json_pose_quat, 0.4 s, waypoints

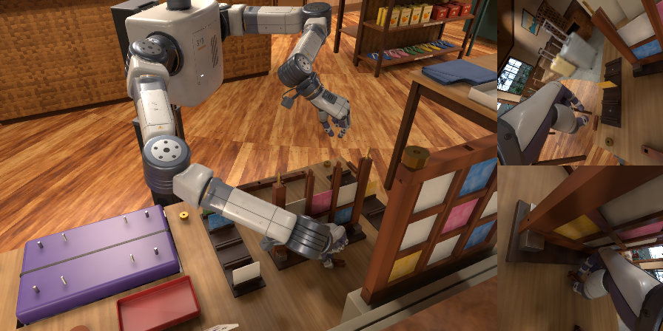R 627 -372 18, 37 6 -93, -16 99 0, 2, tips 15 34 124, 16 58 125, 7 44 72, -10 40 64, -21 39 58. L 559 -53 182, 14 24 -96, -98 15 -11, 3, tips 15 -34 124, 16 -60 125, 7 -44 74, -10 -40 66, -21 -39 59. Base. Camera 663 -941 719, -32 73 -60, 93 38 -3
{"right": {"position": [0.627, -0.372, 0.018], "rotation": [0.191, -0.080, 0.978, 0.016], "gripper": 0.002, "thumb": [0.015, 0.034, 0.124], "index": [0.016, 0.058, 0.125], "middle": [0.007, 0.044, 0.072], "ring": [-0.010, 0.040, 0.064], "little": [-0.021, 0.039, 0.058]}, "left": {"position": [0.559, -0.053, 0.182], "rotation": [0.134, -0.649, 0.748, 0.044], "gripper": 0.003, "thumb": [0.015, -0.034, 0.124], "index": [0.016, -0.060, 0.125], "middle": [0.007, -0.044, 0.074], "ring": [-0.010, -0.040, 0.066], "little": [-0.021, -0.039, 0.059]}, "base": [0.000, 0.000, 0.000]}

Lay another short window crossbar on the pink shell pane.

{"right": {"position": [0.639, -0.367, 0.111], "rotation": [0.208, -0.169, 0.963, 0.034], "gripper": 0.000, "thumb": [0.016, 0.039, 0.122], "index": [0.017, 0.054, 0.123], "middle": [0.007, 0.044, 0.068], "ring": [-0.010, 0.040, 0.061], "little": [-0.021, 0.039, 0.054]}, "left": {"thumb": [0.016, -0.033, 0.124], "index": [0.015, -0.061, 0.125]}}
